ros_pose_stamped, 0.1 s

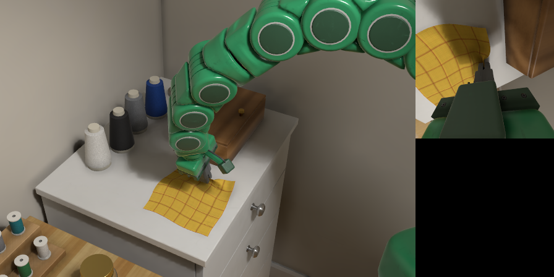R 458 474 26, 25 -26 -93, 64 -68 37, 2. Camera -383 748 842, 74 -25 -62, -30 -95 2
pose: {position: {x: 0.4579, y: 0.4738, z: 0.0263}, orientation: {x: 0.914, y: 0.362, z: 0.070, w: 0.172}}
gripper: {position: 0.0019}

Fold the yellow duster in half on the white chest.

pose: {position: {x: 0.4522, y: 0.4791, z: 0.0280}, orientation: {x: 0.899, y: 0.356, z: 0.096, w: 0.238}}
gripper: {position: 0.0015}
